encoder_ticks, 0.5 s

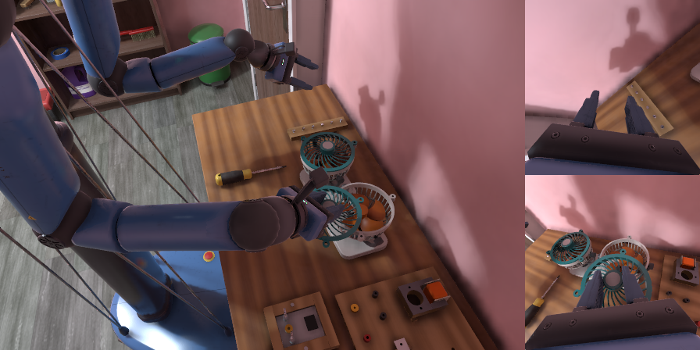R joints 14 -18 118 42 -67 124, 460 -167 187, 64 48 -60, 60 -80 0, 35. L joints 6 -17 116 0 -46 128, 507 264 184, 80 9 -59, -39 -66 -64, 47. Torso joints 794. Base. Camera 335 -557 768, 1 64 -76, 99 -11 -8
2205,1845,3391,2530,1289,3464,35,2120,1855,3372,2044,1528,3507,47,794,0,0,2048

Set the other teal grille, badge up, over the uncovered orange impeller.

2212,1895,3349,2522,1292,3475,32,2120,1855,3372,2044,1529,3507,47,794,0,0,2048
